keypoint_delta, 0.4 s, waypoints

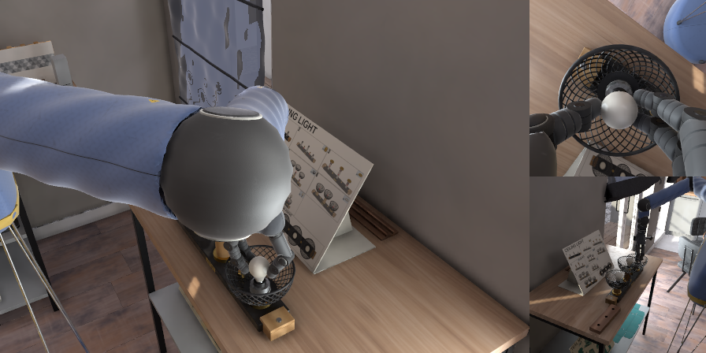R -23 749 789, 1 100 0, -87 1 49, 35, tips 0 -30 176, 15 28 178, -15 29 178. Base. Camera 877, -1 55 83, 100 2 0

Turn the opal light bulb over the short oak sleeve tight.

R500499500509501495491501505t500494500i500506500m500504500
